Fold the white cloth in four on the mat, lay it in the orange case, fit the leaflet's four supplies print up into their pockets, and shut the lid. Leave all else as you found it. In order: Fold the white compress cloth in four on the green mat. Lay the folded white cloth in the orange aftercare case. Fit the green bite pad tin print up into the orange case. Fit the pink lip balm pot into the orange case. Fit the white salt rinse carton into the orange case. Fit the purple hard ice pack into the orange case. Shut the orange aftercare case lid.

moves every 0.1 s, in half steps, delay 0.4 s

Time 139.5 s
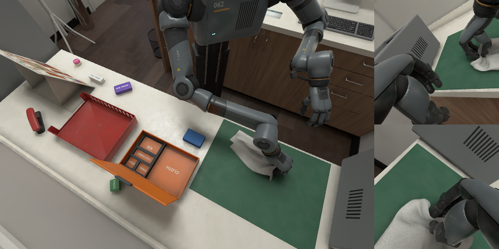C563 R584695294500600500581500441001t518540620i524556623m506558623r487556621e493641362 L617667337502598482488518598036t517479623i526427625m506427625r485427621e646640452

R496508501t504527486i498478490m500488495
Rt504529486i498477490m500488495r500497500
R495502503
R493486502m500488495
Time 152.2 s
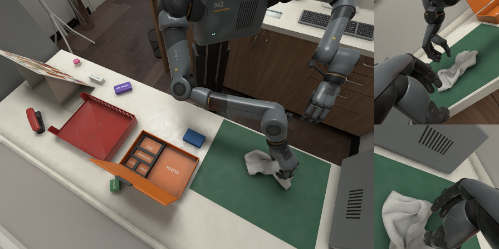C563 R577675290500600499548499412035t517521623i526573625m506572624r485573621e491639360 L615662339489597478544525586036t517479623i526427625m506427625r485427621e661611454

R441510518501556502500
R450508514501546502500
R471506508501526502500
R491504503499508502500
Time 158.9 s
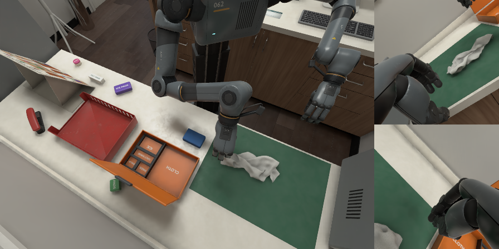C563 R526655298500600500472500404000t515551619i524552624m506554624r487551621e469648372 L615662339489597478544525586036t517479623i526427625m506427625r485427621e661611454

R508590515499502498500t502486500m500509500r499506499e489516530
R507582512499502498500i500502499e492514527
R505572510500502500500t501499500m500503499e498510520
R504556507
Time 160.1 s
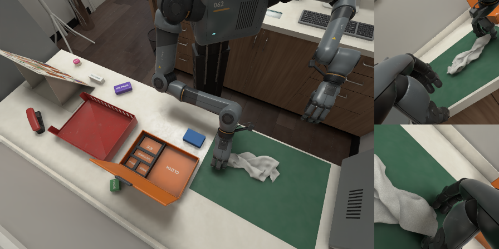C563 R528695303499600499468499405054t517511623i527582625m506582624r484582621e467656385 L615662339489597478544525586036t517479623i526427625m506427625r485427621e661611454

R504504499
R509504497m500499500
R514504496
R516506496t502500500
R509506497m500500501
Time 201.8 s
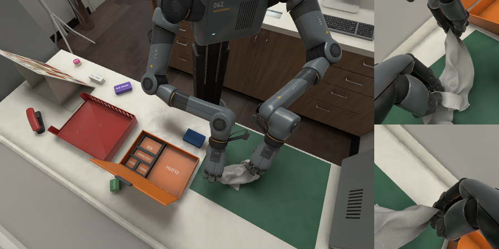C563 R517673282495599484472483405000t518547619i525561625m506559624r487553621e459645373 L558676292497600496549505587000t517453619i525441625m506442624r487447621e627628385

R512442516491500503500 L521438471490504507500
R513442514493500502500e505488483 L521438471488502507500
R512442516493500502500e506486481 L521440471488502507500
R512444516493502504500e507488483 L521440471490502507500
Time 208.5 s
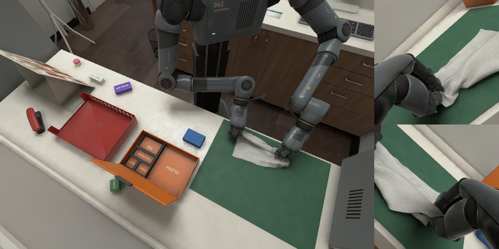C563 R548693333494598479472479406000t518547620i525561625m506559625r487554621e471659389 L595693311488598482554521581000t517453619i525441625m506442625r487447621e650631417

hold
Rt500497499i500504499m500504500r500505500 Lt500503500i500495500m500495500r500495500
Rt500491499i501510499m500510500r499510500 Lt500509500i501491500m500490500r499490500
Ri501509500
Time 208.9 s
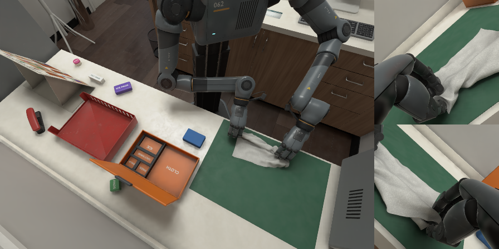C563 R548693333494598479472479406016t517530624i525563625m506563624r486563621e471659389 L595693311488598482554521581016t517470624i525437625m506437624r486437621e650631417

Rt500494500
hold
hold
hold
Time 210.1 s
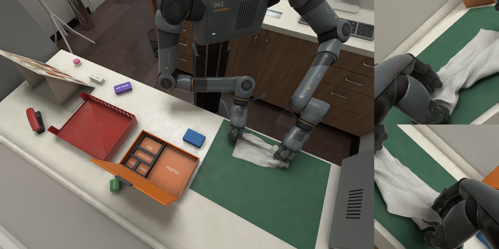C563 R548693333494598479472479406035t517521623i526572625m506573624r485573621e471659389 L595693311488598482554521581035t517479624i526428625m506427625r485427621e650631417

R494466450513506498500e517490472 L503466453510496493500
R490482435514508496500e516488465 L503480438512494493500
R488490426514510496500e518486468 L504488430512492493500
R489494430511508497500e519486470 L503492434510492493500
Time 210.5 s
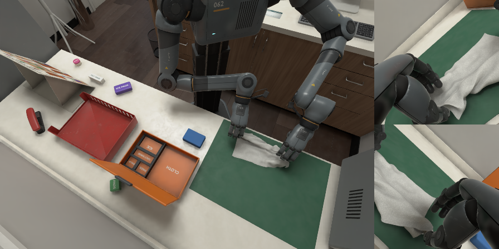C563 R548685331496599484471484406035t517521623i526572625m506573624r485573621e472658388 L595686309491599486554516582036t517479624i526428625m506427625r485427621e651627414

R492496441509506497500 L504492445509492492500
R494496463505506497500 L502494463506494495500
R498496485 L501496484
hold
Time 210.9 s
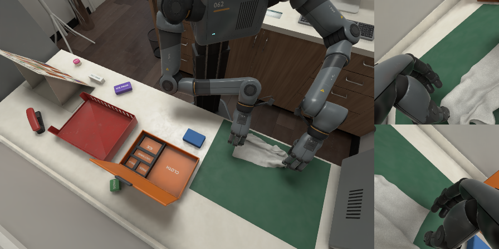C563 R546680319498600495465494406035t517521623i526572625m506573624r485573621e476656382 L596681297496600495551506586036t517479624i526428625m506427625r485427621e646624402

hold
hold
R497520495500498500500
R497540491500496500500 L500500500
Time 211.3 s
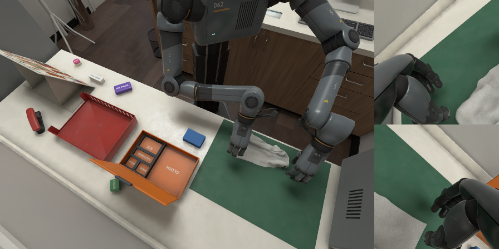C563 R545679310500600500462500408035t517521623i526572625m506573624r485573621e479654378 L597680289499600500548500588036t517479624i526428625m506427625r485427621e640622393

R497550491500496500500
R498550491500496500500
R500544494
R501534498
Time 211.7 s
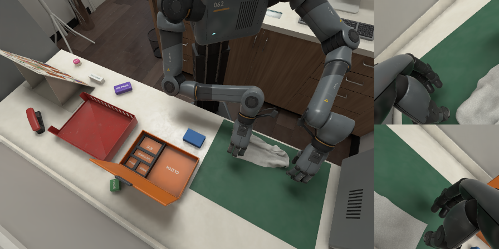C563 R545681310500600499462499407035t517521623i526572625m506573624r485573621e479654378 L597679289499600500548501588036t517479624i526428625m506427625r485427621e641622393

R500526500
R500520500
R500512500
hold
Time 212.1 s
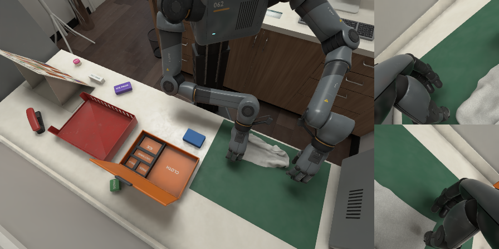C563 R544691308499600500465500406035t517521623i526572625m506573624r485573621e478655380 L597679289499600500548501588036t517479624i526428625m506427625r485427621e641622393

hold
hold
R499508502t501501500i500499500r500495500
R501508504t501509499i500495499m500498500r501494500
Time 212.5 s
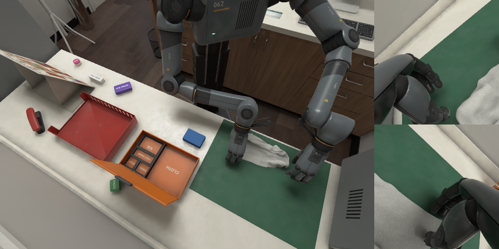C563 R544695308500600499465499406035t516521623i526572625m506573624r485573621e478655381 L597679289500600499548501588036t517479624i526428625m506427625r485427621e641622393

R500508506t501504500i500495500m500495500r500496500
R500506506i500495500r500496500e494498498
R501506504t500502500i500496500m500495500
R501506504t500502501i500495500m500495500r500495500
R501506504500500500500m500495500
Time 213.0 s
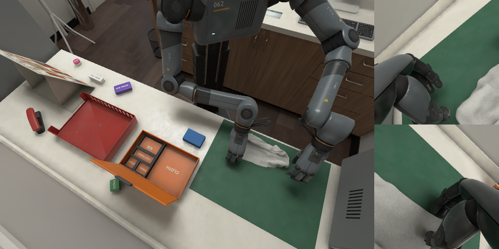C563 R545695308500600500465500406033t516523623i526571625m506573624r485569621e478656381 L597679289499600500548501588036t517479624i526428625m506427625r485427621e641622393

R502506507t500502501i500496500m500495500r500495500
R502508507t500503500i500497500m500495500
R502508507t500503500i500495500m500495500r500495500
R500508506t501502501m500495500
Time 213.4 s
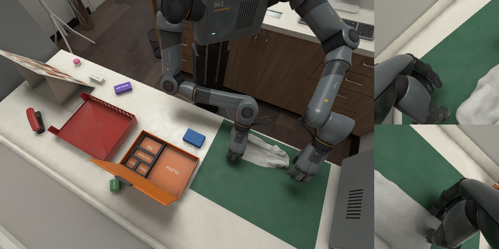C563 R545695309500600500465500406022t516527623i525565624m506567624r486565621e477655381 L597679289499600500548501588036t517479624i526428625m506427625r485427621e641622393

R500506506t501502501i500495500m500495500r500495500
R500506506t500502501i499495500m500495500r500495500
R503508505t500503501i500495500m500495500r500495500
Rt500503501i499494500m500495500r500495500
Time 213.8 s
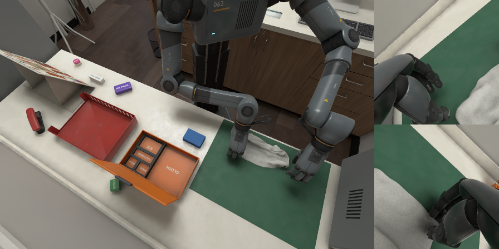C563 R546695311500600499465500406012t516532623i525561625m506561625r486560621e477656381 L597679289499600499548501588036t517479624i526428625m506427625r485427621e641622393

R499508502t500504501i499494500m500495500r500495500
Rt500505500i499493499m500494500r500495500
Rt500507499m500493499
Rt502517495i499488496m500493497
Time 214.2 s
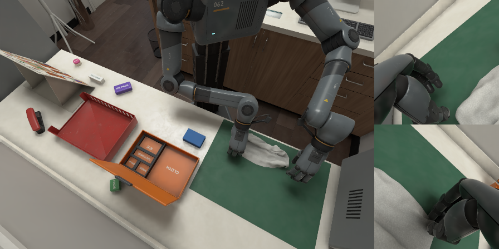C563 R546695312500600499465499406002t516537623i524555625m506555625r487554621e477656382 L597679289499600500548501588036t517479624i526428625m506427625r485427621e641622393

Rt504531487i498481492m500489494r500499500
R499508504t506541478i498474487m500486491
R494494505m500486492
R489480503
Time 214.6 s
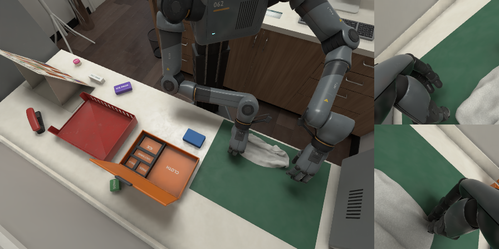C563 R546694311500600499465499406000t516537625i524552625m506553627r487548621e477656382 L597679289500600499548501588036t517479624i526428625m506427625r485427621e641622393

R484466504
R483460509
R478464517
R473472521
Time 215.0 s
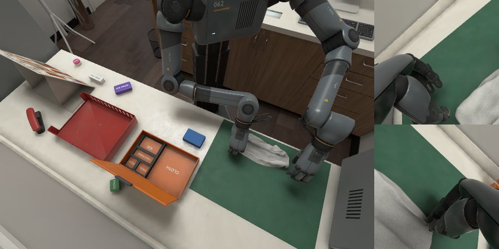C563 R546694312500600499465499406000t515541624i524548624m506552625r487548621e477656382 L597679289499600499548501588036t517479624i526428625m506427625r485427621e641622393

R468478524
R466484523
R466488523e469500514
R473488521
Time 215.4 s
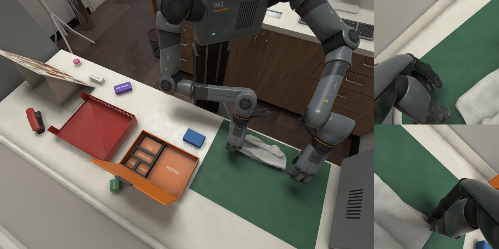C563 R542687314500600499465500406000t515542624i524548624m506552625r487548621e474656383 L597679289499600500548501588036t517479624i526428625m506427625r485427621e641622393

R483492514
hold
hold
hold
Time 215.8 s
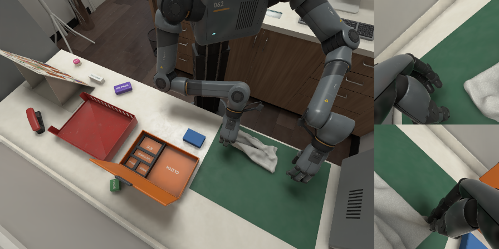C563 R535683319500600499465499406000t515541624i524548624m506552625r487548621e468657387 L597680289499600500548501588036t517479624i526428625m506427625r485427621e641622393

hold
hold
hold
L480508503500504500500
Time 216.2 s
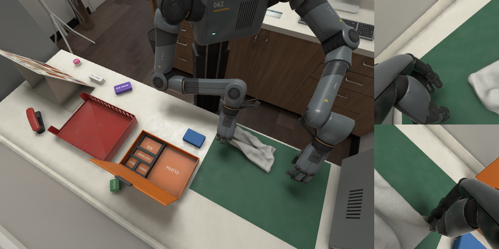C563 R533682321500600499465499406000t515542624i524548624m506552625r487548621e466657388 L597679289499600500548501588036t517479624i526428625m506427625r485427621e641622393

L458516507500506500500
L441522508500508500500
L437522509501508498500
L440520507500508500500
L452516507500508500500
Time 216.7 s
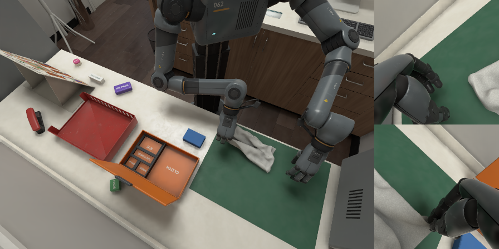C563 R533682321500600500465500406000t515542624i524548624m506552625r487548621e466657388 L596680289499600500549501587036t517479624i526428625m506427625r485427621e640622393

L474510505
hold
hold
L498516499
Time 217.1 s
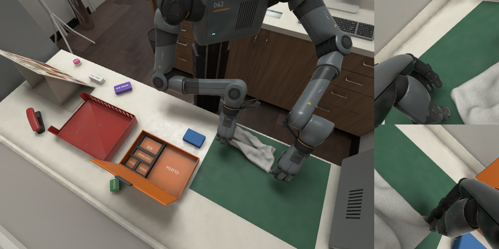C563 R533682321500600500465500406000t515542624i524548624m506552625r487548621e466657388 L583685291500600500554500584036t517479624i526428625m506427625r485427621e635626391

L494532498
L492538500
L494532498
L498526499
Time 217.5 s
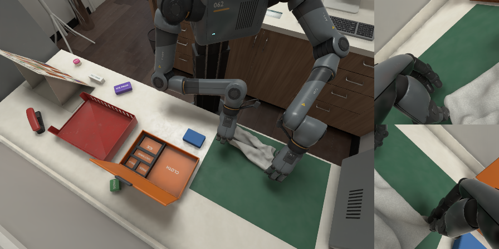C563 R533682321500600500465500406000t515542624i524548624m506552625r487548621e466657388 L580686291500600500556500583036t517479624i526428625m506427625r485427621e634627390

L500520500
L502512501
hold
hold
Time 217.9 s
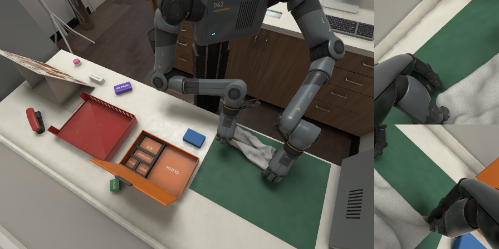C563 R533682321500600500465500406000t515542624i524548624m506552625r487548621e466657388 L578693291500600500555500583036t517479624i526428625m506427625r485427621e631629390

L502510501
hold
Lt500498500i500501500r500504500
L503508503t501493499i500504499m500502500r501507500
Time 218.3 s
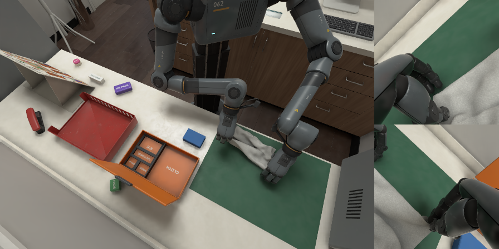C563 R533682321500600499465499406000t515542624i524548624m506552625r487548621e466657388 L578695291500600500556500583036t517479624i526428625m506427625r485427621e630630389

L505508506t500495500i500505500m500505500r500504500
L507508506r500502500
L505508506t501492498i500504499m500502499r500502500
L505508506t500499500i500502500m500501500r500501500
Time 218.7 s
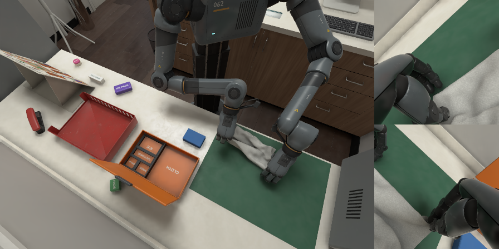C563 R533682321500600499465499406000t515542624i524548624m506552625r487548621e466657388 L578695291500600500556500583035t517479624i526428625m506427625r485429621e630630389

L505508506t500497500i500505500m500505500r500505500
L505508506i500503501m500504501
L505508506t500498501i500504500m500505500r500505500
L505508506t500498501i500504500m500505500r500504500
